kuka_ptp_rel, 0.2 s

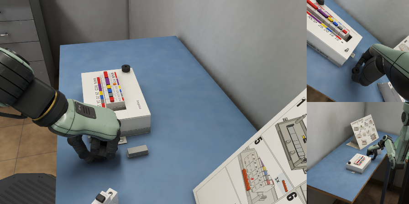R joints 104 5 100 31 -85 -58, 80 -469 19, -1 0 -100, 72 -69 0, 11, tips 20 35 148, 21 77 150, 8 54 76, -13 52 68. Torso joints 741. Base. Camera -196 -732 451, 71 35 -61, 46 -89 3

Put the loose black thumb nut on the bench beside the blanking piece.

GRIP(11.6)
SET_thumb({thumb_x -0.1, thumb_y -0.9, thumb_z 0.1})
SET_index({index_x -0.2, index_y 0.9, index_z 0.0})
